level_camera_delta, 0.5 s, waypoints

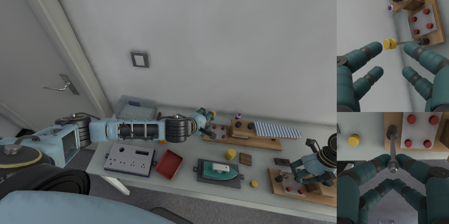R 501 594 156, 0 100 -10, 99 -2 -16, 2, tips 19 -9 131, 19 10 131, -19 5 130, -19 -6 130. L 160 514 354, 62 57 54, -29 80 -52, 25, tips 19 21 131, 19 -21 131, -19 -21 131, -19 21 131. Base. Head 23 52. Camera 1568, 0 79 62, 100 0 0

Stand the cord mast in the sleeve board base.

R498506501501500500498t500509496i500485493m500490495r500511495 L500500500500500500501t500500500i500500500m500500500r500500500 B500500500
